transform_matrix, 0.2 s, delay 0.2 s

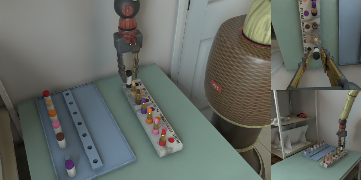R 502 -163 871, 0 0 -100, 100 -5 0, 35. Base. Camera 799 549 1480, -31 -68 -67, -91 42 0
matrix: 0.052 0.999 -0.004 0.502 0.999 -0.052 0.000 -0.163 0.000 -0.004 -1.000 0.871; gripper: 0.035
base: 0.000 0.000 0.000

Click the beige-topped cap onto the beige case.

matrix: 0.052 0.999 -0.003 0.513 0.999 -0.052 -0.001 -0.164 -0.001 -0.003 -1.000 0.918
